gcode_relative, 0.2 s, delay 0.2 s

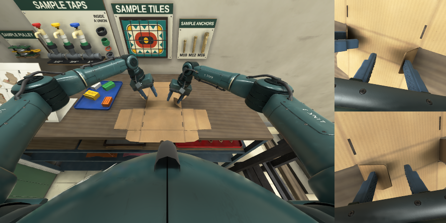R 584 -37 853, -1 34 -94, 0 94 34, 55. L 585 96 885, 1 -34 -94, 0 94 -34, 55. Base. Head 0 50. Camera 106 0 1315, 64 0 -77, 0 -100 0

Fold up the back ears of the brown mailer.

T1 G91 G1 X-0.5 Y-7.6 Z21.6 A-0.2 B0.0 C-0.1 S54.8
T2 G91 G1 X-39.2 Y-6.0 Z3.6 A3.3 B-6.7 C0.7 S36.3
